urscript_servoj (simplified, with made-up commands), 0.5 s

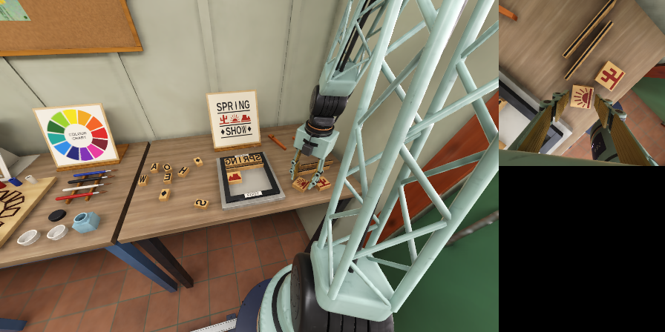R joints 39 14 142 0 25 -148, 369 -275 49, 0 0 -100, -95 -32 0, 68. Torso joints 9. Base. Head -29 43. Camera 52 169 584, 64 -36 -68, -49 -87 0
servoj([0.6804, 0.2457, 2.4705, -0.0027, 0.4281, -2.5755])
rq_move(157)
set_torso([0.009])
set_base([0.000, 0.000, 0.0000])
set_head([-0.5140, 0.7502])

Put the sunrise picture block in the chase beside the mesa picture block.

servoj([0.6824, 0.2634, 2.4788, -0.0024, 0.3999, -2.5777])
set_base([0.000, 0.000, -0.0001])
set_head([-0.5115, 0.7509])
